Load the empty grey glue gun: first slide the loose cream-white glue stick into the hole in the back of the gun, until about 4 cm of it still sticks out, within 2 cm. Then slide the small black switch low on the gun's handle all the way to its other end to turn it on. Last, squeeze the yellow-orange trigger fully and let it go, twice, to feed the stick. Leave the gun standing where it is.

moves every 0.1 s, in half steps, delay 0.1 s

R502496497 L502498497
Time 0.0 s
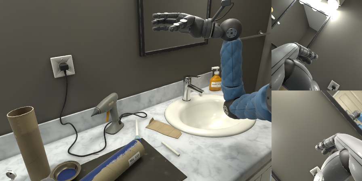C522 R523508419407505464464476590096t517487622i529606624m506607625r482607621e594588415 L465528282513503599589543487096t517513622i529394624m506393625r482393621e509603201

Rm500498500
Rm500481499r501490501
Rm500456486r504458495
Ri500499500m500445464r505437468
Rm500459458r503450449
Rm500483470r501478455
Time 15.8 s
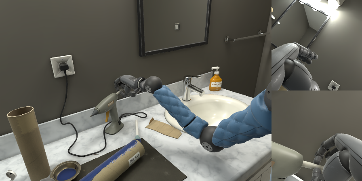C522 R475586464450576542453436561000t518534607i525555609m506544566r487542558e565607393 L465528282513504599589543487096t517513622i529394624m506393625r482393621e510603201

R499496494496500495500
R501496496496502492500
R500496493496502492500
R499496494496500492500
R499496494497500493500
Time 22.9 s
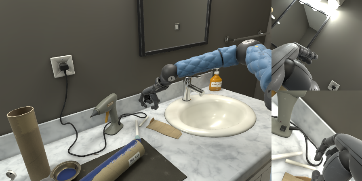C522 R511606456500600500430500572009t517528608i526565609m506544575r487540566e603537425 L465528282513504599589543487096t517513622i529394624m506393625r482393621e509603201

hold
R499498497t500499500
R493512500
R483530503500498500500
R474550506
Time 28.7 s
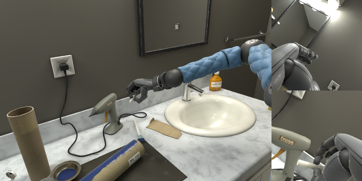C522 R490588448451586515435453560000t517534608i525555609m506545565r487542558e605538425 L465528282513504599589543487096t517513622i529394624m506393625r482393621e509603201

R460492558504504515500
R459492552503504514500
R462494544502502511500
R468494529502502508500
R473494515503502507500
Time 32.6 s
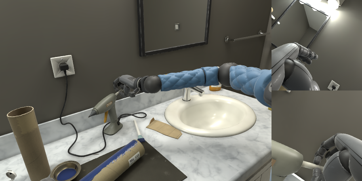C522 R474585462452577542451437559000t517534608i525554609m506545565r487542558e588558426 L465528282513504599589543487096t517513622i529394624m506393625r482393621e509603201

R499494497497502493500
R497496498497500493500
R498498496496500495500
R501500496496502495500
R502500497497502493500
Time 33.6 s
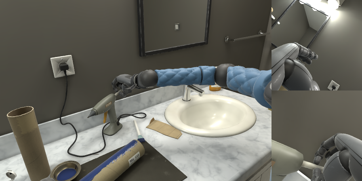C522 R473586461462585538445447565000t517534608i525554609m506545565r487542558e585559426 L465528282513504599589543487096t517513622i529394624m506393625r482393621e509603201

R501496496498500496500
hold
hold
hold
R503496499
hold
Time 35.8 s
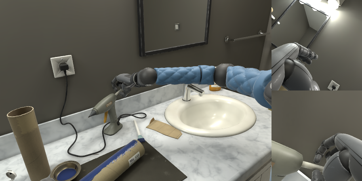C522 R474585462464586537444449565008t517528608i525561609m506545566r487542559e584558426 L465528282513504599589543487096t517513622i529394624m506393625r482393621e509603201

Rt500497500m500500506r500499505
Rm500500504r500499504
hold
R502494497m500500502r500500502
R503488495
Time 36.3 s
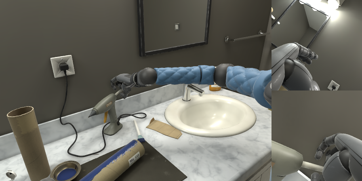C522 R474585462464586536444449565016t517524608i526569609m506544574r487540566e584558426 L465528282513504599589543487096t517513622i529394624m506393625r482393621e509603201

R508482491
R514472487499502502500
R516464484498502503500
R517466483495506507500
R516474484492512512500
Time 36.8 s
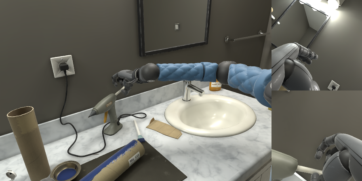C522 R476579459463586536446449567016t517524608i526569609m506544575r487540567e586556426 L465528282513504599589543487096t517513622i529394624m506393625r482393621e509603201

R515484486487516518500
R512490489485518521500
R510492490484520523500
R510494490484520523500
R507496493484520523500
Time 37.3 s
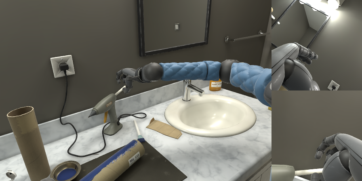C522 R479576456453582532468450581016t517524608i526569609m506544575r487540567e589555427 L465528282513504599589543487096t517513622i529394624m506393625r482393621e509603201

R505496496484520523500
R505496496482520522500
R504496498482520522500
R504498498484520523500
R504498498484520523500e488506499
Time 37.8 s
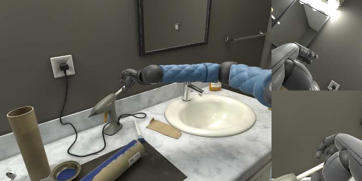C522 R479576455441576529494460592016t517524608i526569609m506544575r487540567e588557426 L465528282513504599589543487096t517513622i529394624m506393625r482393621e509603201

R504496498484520523500
R504496498484520523500
R504500498484520523500
R504498498484520523500
R504496498484520523500
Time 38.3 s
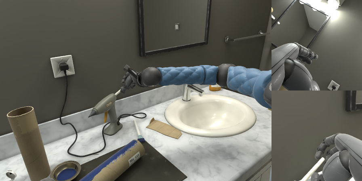C522 R480576455431566530520477595016t517524608i526569609m506544575r487540567e586559426 L465528282513504599589543487096t517513622i529394624m506393625r482393621e509603201

R504498498484520523500
R504498498484520523500
R505498496482520522500
R503496495482520522500
R502496497484520523500
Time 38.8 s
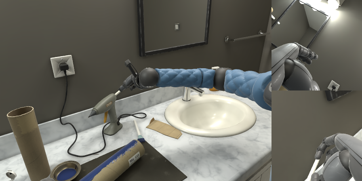C522 R480576456424555535541499591016t517524608i526569609m506544575r487540567e583562425 L465528282513504599589543487096t517513622i529394624m506393625r482393621e509603201

R502498497485520521500
R504498498486518520500
R502498497490512515500
R504496498493508510500
R502496497497504505500
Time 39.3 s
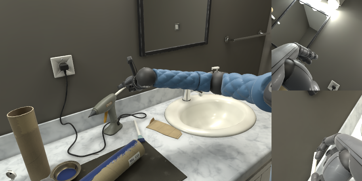C522 R480576455421546540553518583016t517524608i526569609m506544575r487540567e579566424 L465528282513504599589543487096t517513622i529394624m506393625r482393621e509603201

hold
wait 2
Rt500499501i500503501m500500501
Rt500489509i501514504m500504512r500500506
Rt499470513i503531507m500527534r500510529
Rt499453504i505550499m500565536r497547547
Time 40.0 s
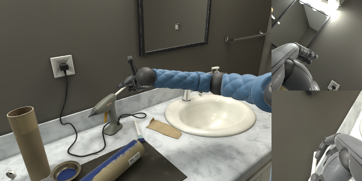C522 R480576455421545541553520582018t517523609i526571610m506544576r487540567e579566424 L465528282513504599589543487096t517513622i529394624m506393625r482393621e509603201

Rt501454491i504540495m500578518r494575534
Rt501469485i503526490m500556499r494573508
Ri501512494
Rm500510495
Rr499510494
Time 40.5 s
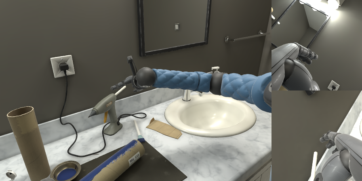C522 R480576455421545541553520582096t517464607i532628608m506626610r480621609e579566424 L465528282513504599589543487096t517513622i529394624m506393625r482393621e509603201

R499500502t500505504i499494505m500497504r500499503
R491506506503502499500i499493506m500496504r500498503
R482514509504504498500t500504504i499493505m500495504
R472520512504506498500t500503504i500498501m500498501r500497502
R472524512505506496500t500504502i500496502m500498501
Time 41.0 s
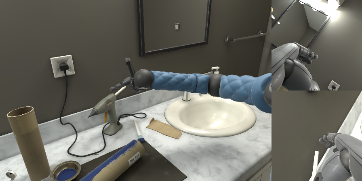C522 R478578457422546542555518582096t517468610i531624612m506626612r480624609e576568423 L465528282513504599589543487096t517513622i529394624m506393625r482393621e509603201

R482524509509502494500t500500501i500499501m500498502
R494522505512498494500t500501501i501500500m500501500
R502524501515498493500t500504503i500499501m500499500
R506528499516496491500t499501500i500499500e501504498
R506536499515496489500t496505502i500498501m500498501
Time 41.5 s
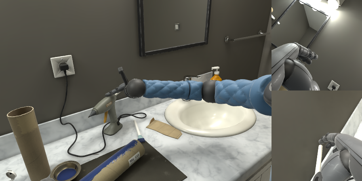C522 R473584460424545548557508582096t521469613i531622613m506624613r480622611e571573421 L465528282513503599589543487096t517513622i529394624m506393625r482393621e509603201

R506542499516496487500t492508504i500497501m500498501
R504544498515496486500i500497502
R503542499512498486500i500498501
Rt480506505
Rt481500501i500504498m500501500
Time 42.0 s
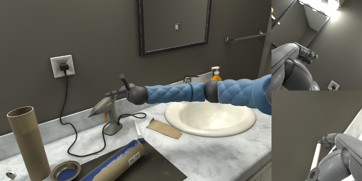C522 R474587459424542549554500584096t538470612i530618615m506622614r480622611e573573421 L465528281513503599589543487096t517513622i529394624m506393625r482393621e510603201

Rt479499501
Rt476501502
R499532497510500485500t476508506i500497503m500496504r500496503
R499528494514498483500t478508506i500497502m500499501
R497528493515496481500t478514509i500494503m500497501r501495504
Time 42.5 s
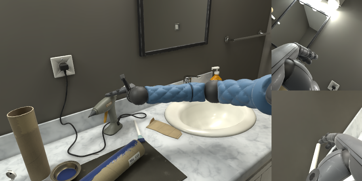C522 R474587460424542549554500584096t539467611i531621614m506622615r481621612e573573421 L465528282513503599589543487096t517513622i529394624m506393625r482393621e509603201

R497530493513498485500t479523511i500490504m500495501r500496503
R500532493t479521510
R502534494t479523509i500489504m500495501
R502534494507500486500t479517507i500492503m500499500
R502534494t479520508i500489504m500499501
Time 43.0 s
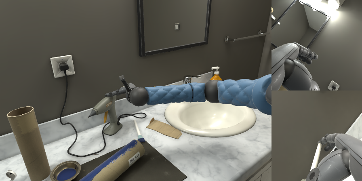C522 R474586458423542549552497585096t541477617i530617616m506615617r481616616e573573421 L465528282513503599589543487096t517513622i529394624m506393625r482393621e509603201

R502532494t478514506i500492503m500501500
R502532494t479518507i500490504m500499500
R502534494t478512506i500493503m500501500
R501534491t479516507i500490504m500499501
R501534491509498487500t478511505i500492503m500501500
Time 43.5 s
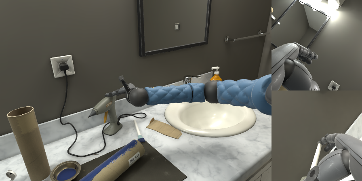C522 R474586457424542549553496585096t541482619i530616616m506615618r481616616e573573421 L465528282513503599589543487096t517513622i529394624m506393625r482393621e509603201

R501534491t478515506i500490504m500499500
R501534491t478509504i500492503m500500499
R500534490t478514505i500490504m500499500
R498536492t478508503i500492503m500501500
R500536490t478512504i500490504m500499500
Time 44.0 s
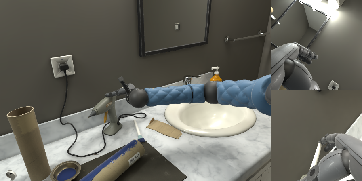C522 R473586456424542550553495585096t541487620i530616616m506614618r481616616e572574420 L465528282513503599589543487096t517513622i529394624m506393625r482393621e509603201

R500536490t478506503i500492503m500501500
R498536489507496486500t478510504i500490504m500499500
R498536489t477505503i500492503m500501500
R496536488t478509504i500490504m500499500
R495538489t477504502i500492503m500501500
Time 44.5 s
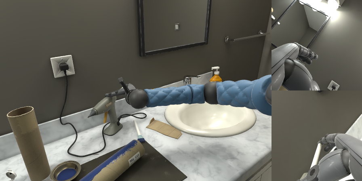C522 R473586454424541550552494585096t542491621i530616616m506614618r481616616e572574420 L465528282513503599589543487096t517513622i529394624m506393625r482393621e509603201

R495538489t478508503i500490504m500499500
R495538489507496486500t478509503i500489504
Rt478515502i499483507m500493503r501495503
Rt478508502i499486507m500495504r501494504
Rt478512502i499484507m500496503
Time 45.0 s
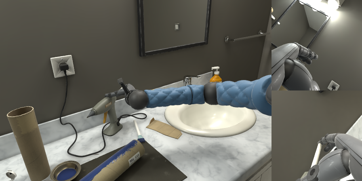C522 R473586453423541549551493586096t542495622i530617616m506612618r481614617e572574420 L465528282513503599589543487096t517513622i529394624m506393625r482393621e509603201

Rt478512503i499484506m500498502
Rt478513503i499484505m500496501r500497501
Rt478514503i499484505m500496501
Ri499484505m500497501r500498501
Rt479518504i499480507m500495503r500497501
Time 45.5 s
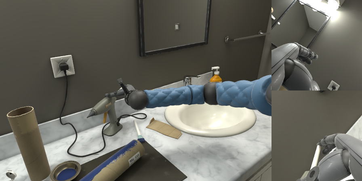C522 R472586453423541549551493586095t542497622i530612620m506606622r482608620e571574420 L465528282513503599589543487096t517513622i529394624m506393625r482393621e509603201

Rr500496500
Rt479518504i499480507m500496502r500496500
Rt478519504i499481506m500497501r500497500
Ri499480506r500498500
Rt478525504i498475506m500493500r500497500
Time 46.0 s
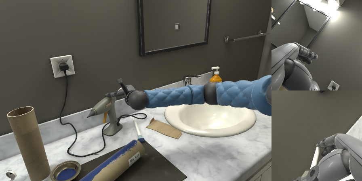C522 R472586453423541549551493586090t542498623i529610622m506600625r482603621e571574420 L465528281513503599589543487096t517513622i529394624m506393625r482393621e509603201

Rr501493500
Ri498475505
Ri498476505
Ri498478505r500499500
Rt478524503
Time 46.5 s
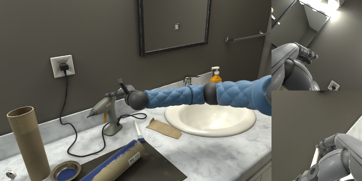C522 R472586452423541549551493586085t542499624i529607623m506593625r483596621e571574420 L465528281513503599589543487096t517513622i529394624m506393625r482393621e509603201

hold
Rt478523503
Rt478522503i498478505
Rt478521503
hold
Ri498479505m500501500
Rt478521503
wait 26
R501534503498502489500t477513503i499483504m500502500
R501522503489506495500t476507503i499486504m500504500
R501512506484508499500t477506503i499489503r500501500
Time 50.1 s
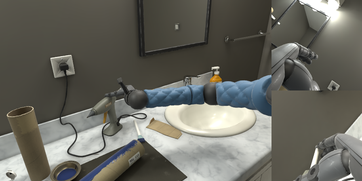C522 R472585452423542549552496585085t540498624i529604624m506595625r483596621e571574420 L465528281513503599589543487096t517513622i529394624m506393625r482393621e509603201

R500504507482510502500t480503502i499493502m500503500r500502500
R499496504481510504500t483498500i500498501m500505500r499506500e481496496
R502488504481510506500t487497499i500501500m500505499r499506500
R502478504485508507500t490497499
R503464499492504504500t493498499
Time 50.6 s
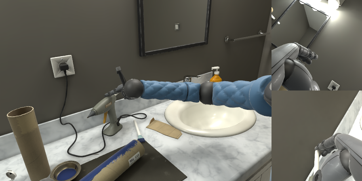C522 R472583454424546547559516579094t519492624i529602625m506602625r483602621e568574419 L464528282513504599589543487096t517513622i529394624m506393625r482393621e509603201

R509462494t498499500
R517476490t501500500
R527484485
R538484477
R539484476
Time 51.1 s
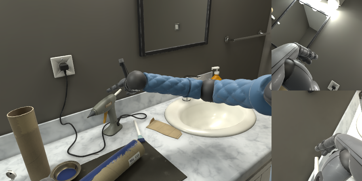C522 R476576452424546547559519578095t516491623i529603625m506603624r482602621e569571421 L465528282513504599589543487096t517513622i529394624m506393625r482393621e509603201

R533488481
R521492488
Re503494502
hold
R501496498
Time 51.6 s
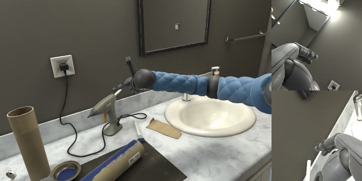C522 R481574448424546547559519578095t516491623i529603625m506603624r482602621e574569422 L465528282513504599589543487096t517513622i529394624m506393625r482393621e509603201

hold
R497500501t501497499i500502499m500503500r500504500
R491504506499500502500
R482510509
R473516515499498502500t500499500
R469520517499498502500
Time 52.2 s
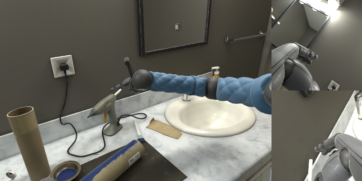C522 R479576450424546546559519578096t517488622i529601625m506605624r482606621e573570422 L465528282513504599589543487096t517513622i529394624m506393625r482393621e509603201

R474518516499498502500
R480518511503498499500
R491520506508496496500
R497522501513496492500
R504522501517496490500
